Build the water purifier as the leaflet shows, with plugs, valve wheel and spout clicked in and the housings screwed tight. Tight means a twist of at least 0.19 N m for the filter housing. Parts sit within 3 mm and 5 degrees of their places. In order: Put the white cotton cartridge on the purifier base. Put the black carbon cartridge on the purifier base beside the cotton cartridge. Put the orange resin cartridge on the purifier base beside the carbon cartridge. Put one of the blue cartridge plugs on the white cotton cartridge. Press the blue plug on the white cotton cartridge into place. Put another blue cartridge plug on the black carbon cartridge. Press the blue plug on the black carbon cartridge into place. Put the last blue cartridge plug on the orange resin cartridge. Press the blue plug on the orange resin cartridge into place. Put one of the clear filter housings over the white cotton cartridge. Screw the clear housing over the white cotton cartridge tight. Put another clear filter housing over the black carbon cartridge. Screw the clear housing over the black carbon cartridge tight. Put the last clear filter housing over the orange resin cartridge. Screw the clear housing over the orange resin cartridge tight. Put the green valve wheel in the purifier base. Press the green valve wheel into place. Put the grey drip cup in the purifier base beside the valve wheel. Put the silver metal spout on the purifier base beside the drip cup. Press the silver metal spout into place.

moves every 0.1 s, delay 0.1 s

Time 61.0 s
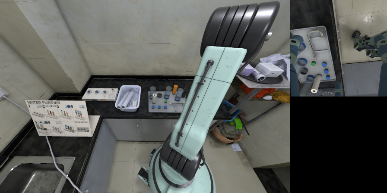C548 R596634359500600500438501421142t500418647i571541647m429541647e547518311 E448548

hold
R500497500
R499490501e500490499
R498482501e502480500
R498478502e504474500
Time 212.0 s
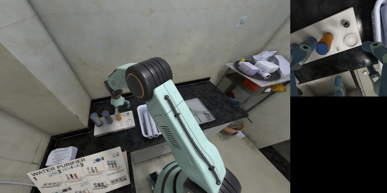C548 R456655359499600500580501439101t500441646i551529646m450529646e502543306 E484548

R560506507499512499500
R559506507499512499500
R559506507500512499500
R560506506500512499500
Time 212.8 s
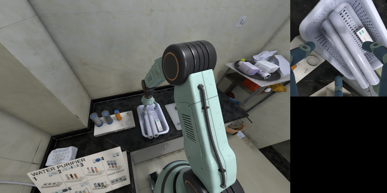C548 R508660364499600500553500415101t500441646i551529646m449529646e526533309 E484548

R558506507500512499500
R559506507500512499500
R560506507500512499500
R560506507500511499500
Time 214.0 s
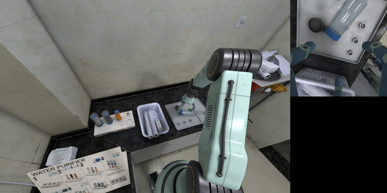C548 R587669373499600500501500400101t500441646i551529646m449529646e565541318 E484548

R543525505500509499500
R529535504500506499500
R514533502
R504525501
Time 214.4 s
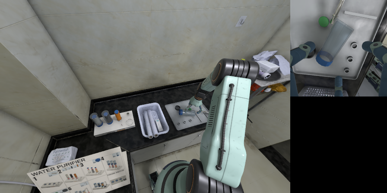C548 R603678375499600499490499401101t500441646i551529646m449529646e577552323 E484548

R499513500
R499504500
hold
hold
R500506499500501500500
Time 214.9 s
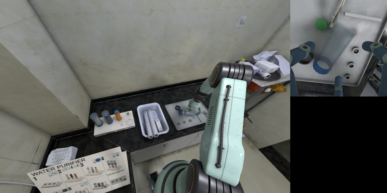C548 R604685375500600500490500401101t500441646i551529646m449529646e578556326 E484548

R500513499
R500517499500501499500
R499516499
R499514499
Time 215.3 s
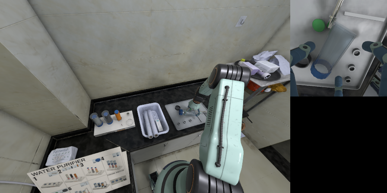C548 R604690375500600500488500401101t500441646i551529646m449529646e579559327 E484548

R500513500
R500513500
R500512499
R500507500
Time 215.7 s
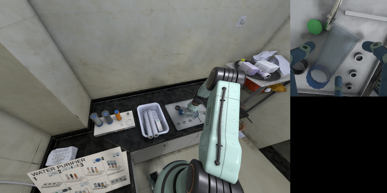C548 R604695374500600500488500401101t500441646i551529646m449529646e580563329 E484548

hold
hold
Rt500507500i494497500m506497500
Rt500513500i489494500m511494500
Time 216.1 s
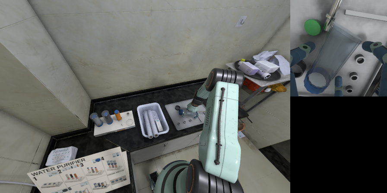C548 R604698374500600500488500401101t500441646i551529646m449529646e580565330 E484548

Ri489494500m511494500
Ri490494500m510494500
Rt500503500i496497500m504497500
Rt500500501i496498500m504498500
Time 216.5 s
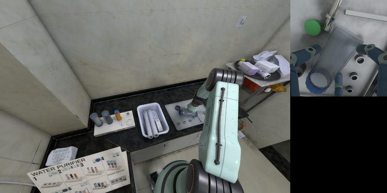C548 R604698374500600500488500401077t500453646i540523646m460523646e580565330 E484548

Rt500506500i493496499m507496499
Rt500513498i485491497m515491497
Rt500518496i480488494m520488494
Ri483489495
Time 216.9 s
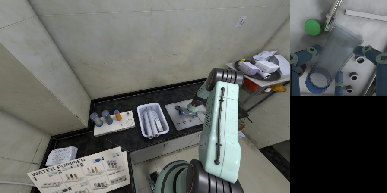C548 R604698374500600500488500401067t500455647i533521646m467521646e580565330 E484548

Rt500518497i487488496m512489497
Rt500514498i495490499m502492500
Rt500511499i500491500m498494501
R500498500t500508499i503493500m495496500
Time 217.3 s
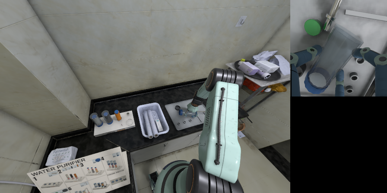C548 R604698374500600500488500401062t500455647i530521646m471520646e580565330 E484548

R500490500t500507499i504495500m495497500
R500479500501499501500t500506499i504497500m495498500
R499471500503494503500
R498468499505487506500t500505499i503497500m495498500
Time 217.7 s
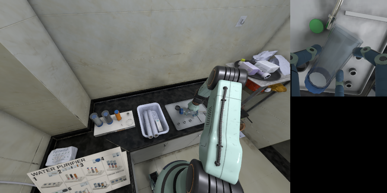C548 R604693374500600501489501401065t500454647i532521646m469520646e579561328 E484548

R497477499508479510500m496498501
R496489500512474512500t500506499
R496496499514472511500t500510499i500494500m500495500
R496496499516471510500i495495499m506494499
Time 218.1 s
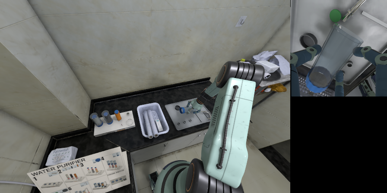C548 R602684374483598512521516404067t500454647i533521646m467521647e582554322 E484548

R496496499518471510500
R496496500520472509500t500508499i497496499m503496499
R496496500521473507500t500506499i500497499m500496499
R496496499522474506500i501497500m499497500
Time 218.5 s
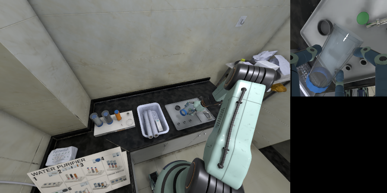C548 R599682375463589527554544429065t500455647i532521646m468521646e590555319 E484548

R496497499524475505500t500505500i501497500m499497500
R496497499525477505500t500504500i502497500m499497500
R496497499527478504500i502498500m498497500
R496497500528479502500
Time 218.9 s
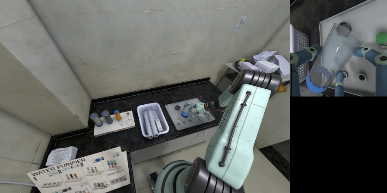C548 R597680375445573539569567473067t500454647i533522646m467522647e597560318 E484548

R495497500528481501500
R495497499529482501500
R495496499531483501500i501497500m499497500
R495497499532485500500t500505499i500497500
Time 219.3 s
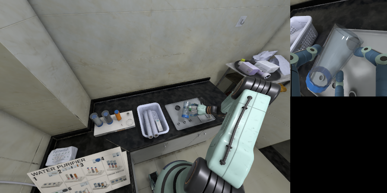C548 R594678375431553549569568523067t500454647i533522646m467522647e604567317 E484548

R495497499532488499500
R495497500532489499500i501497500
R495497500533491498500
R495498500534493498500
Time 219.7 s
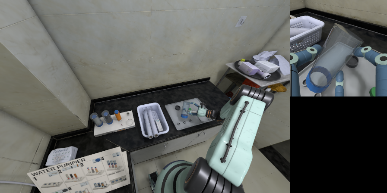C548 R592676375422529555562545564067t500454647i532522646m467522647e609578317 E484548

R495500500534495498500
R495503500532496498500
R496509500524498498500
R497513500513500499500m500497500
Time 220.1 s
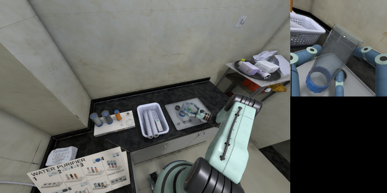C548 R589676375418504557558506582067t500454647i532522646m467522647e612592318 E484548

R498509499505500500500i500497500
hold
hold
R500507500i501498500
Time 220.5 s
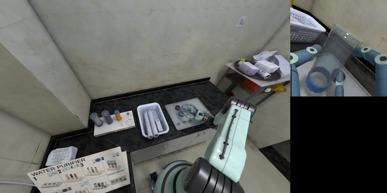C548 R589678375418500558558500582067t500454647i532522646m467522647e612599318 E484548

R500513501500500499500
R499513500t500504500i502498500m499498500
R499510500
R500509500
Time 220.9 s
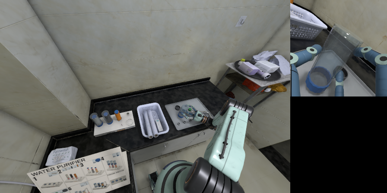C548 R589683375418501557557499582067t500454647i532522646m467522647e612603318 E484548

R500508500t500505499i501497500m500497499
R500504500
hold
R500500500t500506500i500497500m501497500
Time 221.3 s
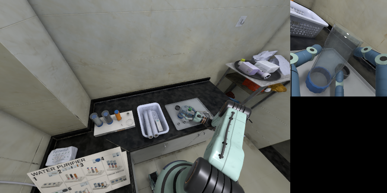C548 R589686375418501558557499582067t500454647i532522646m467522646e612606318 E484548

R500501500t500505500i499497500
Rt500502500i500499500m500499500
R500500500t500499500i501501500m499501500
Rt500496500i503502500m497502500
Rt500495500i505502500m495503500
Rt500483499i519509500m482508500
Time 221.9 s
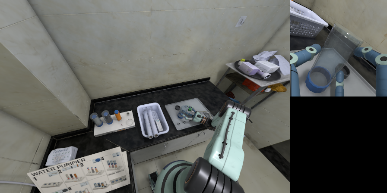C548 R589686375418501558558499582071t500452647i534523646m466523646e612606318 E484548

Rt500488499i517507500
Rt500493500m487505500
hold
Rt500501500i502500500
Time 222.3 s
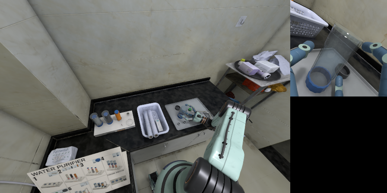C548 R589686375418501558558499582102t500439647i550530646m450530646e612606318 E484548

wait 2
R501500499
R508499495
R514495490
R514485490502500495500
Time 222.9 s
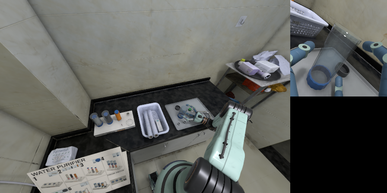C548 R591686373418501558558499582103t500440646i551530646m449530646e613606317 E484548

R511473493504500488500
R506460496506498481500
R502451499507497476500
R499448500507495474500
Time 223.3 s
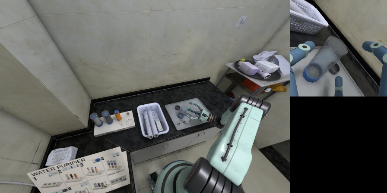C548 R595675371419511558556485582103t500440646i551530646m449530646e615589315 E484548

R498452500506494474500t500507500i495497500m505496500
R498462501506493475500t500513500i490494500m510493500
R497475501506491475500i490494500m511494500
R496488502505490476500i490494500m510494500
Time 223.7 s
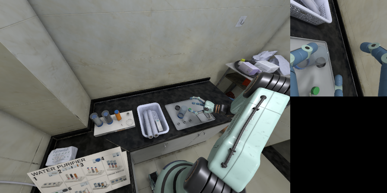C548 R595655371425540553535456583088t500449647i546527647m455526646e606558310 E484548

R496496502505489476500t500503500i496497500m505498500
R495501502505488476500t500503500i496497500m504498500
R494502502504487476500t500500501i499499500m501500500
R494503502503486477500t500505499i493496499m507496499
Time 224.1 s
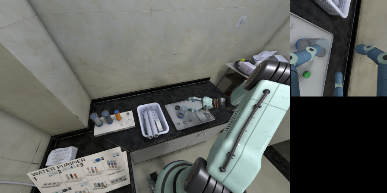C548 R593654371436562545502442582074t500454647i539522647m462522647e596546308 E484548

R494503502502485477500t500503500i498499500m501499500
R494504503501484477500t500507499i492496499m508495499
R494504502500483478500t500500501i502501500m498501500
R494503502499483479500t500499500
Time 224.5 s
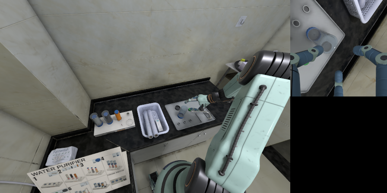C548 R591656372452581534463446576063t500459646i534519646m467519646e586539308 E484548

R493503502499482480500i504502501m496502501
R493504502498481481500
R494504502496481481500
R494504502495480482500
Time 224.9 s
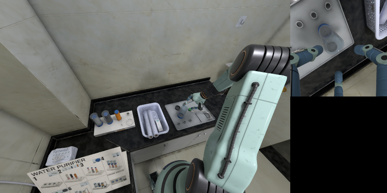C548 R589658372470593521430464561070t500457646i537521647m463521647e577536310 E484548

R494505502495479483500
R494506503493479483500
R494507503493480484500
R496511501494485489500
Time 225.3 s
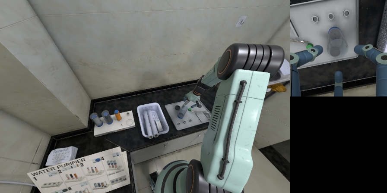C548 R586660373491599506408490538070t500457646i538521647m463521647e569536313 E484548

R498513501496491493500
R499508500498496497500
hold
R500500500
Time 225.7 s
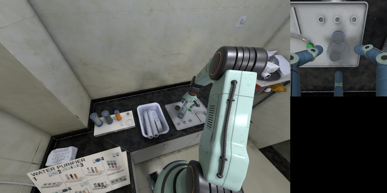C548 R586664373500600500403500526070t500457646i538521647m463521647e565539317 E484548

hold
R500501500
R501506500
R501512500
R501515500
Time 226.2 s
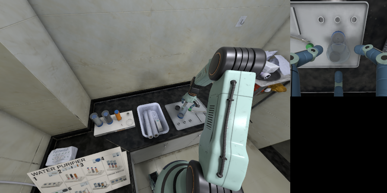C548 R586666373500600500403500526070t500457646i538521647m463521647e566539317 E484548

R500517500
R500516500
R500513500
R500507500
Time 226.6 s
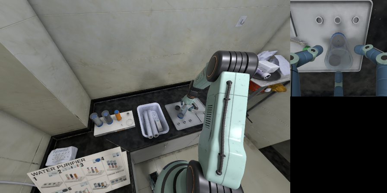C548 R586672373499600500404499526070t500457646i538521647m463521647e567543320 E484548

hold
hold
Rt500506500i494497500m505497500
Rt500512500i489494500m511494500
Rt500512500i489494500m511494500
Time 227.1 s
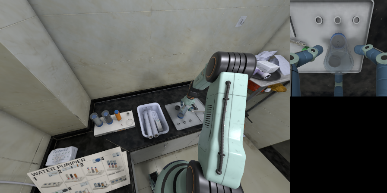C548 R586674373499600500404499526070t500457646i537521647m463521647e567544321 E484548

Rt500502500i498499499m502499499
Rt500503499i493496498m507496498
Rt500510496i486492494m514492494
Rt500515495i480489492m520489492
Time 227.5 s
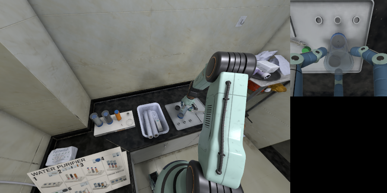C548 R586674373500600500404499526053t500466647i530517647m470517647e567544321 E484548

hold
hold
R499490500
R496479500
R484468498
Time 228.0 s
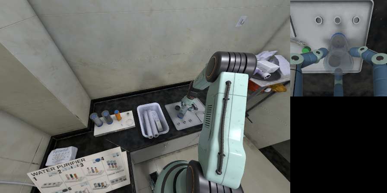C548 R586672373499600500404499526050t500467646i529516646m471516646e567544320 E484548

R471462497
R462459496
R459458496
R458458496
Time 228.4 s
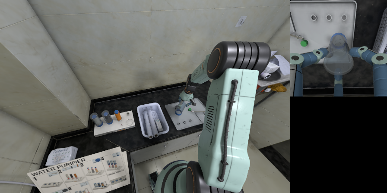C548 R577659373500600501404500526050t500467646i529516646m471516646e559533312 E484548

R457459496
R455461496
R453463496
R450467496
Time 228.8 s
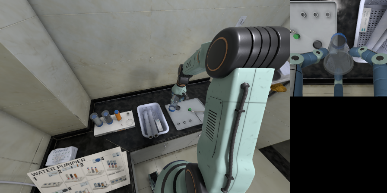C548 R558641371500600501404500526050t500467646i529516646m471516646e549524301 E484548

R448471496499500500500
R446477495
R443482495
R441487494
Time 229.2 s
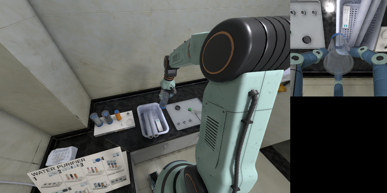C548 R536627369501600500404500526050t500467646i529516646m471516646e541520294 E484548

R440492494
R441498495
R440503495
R440506494
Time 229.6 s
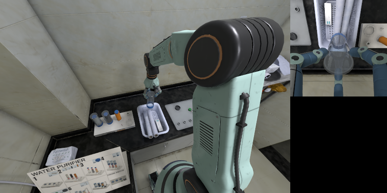C548 R507622366500600500404501526050t500467646i529516646m471516646e533520294 E484548

R440506494
R440507494
R441507495
R441506495
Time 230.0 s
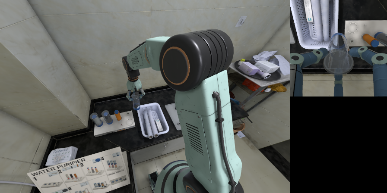C548 R483624364501600500404501526050t500467646i529516646m471516646e521526297 E484548

R441506494
R444507494
R450506495
R462504497
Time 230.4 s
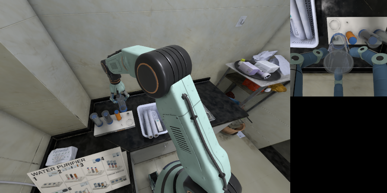C548 R454627361500600499404501526050t500467646i529516646m471516646e508535301 E484548

R475503498
R488501499
hold
hold
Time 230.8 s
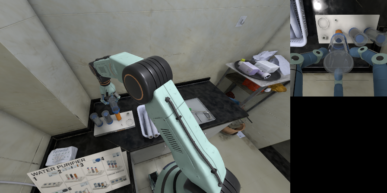C548 R442629360500600499404500526050t500467646i529516646m471516646e501541302 E484548

hold
hold
R500509500
R501519501
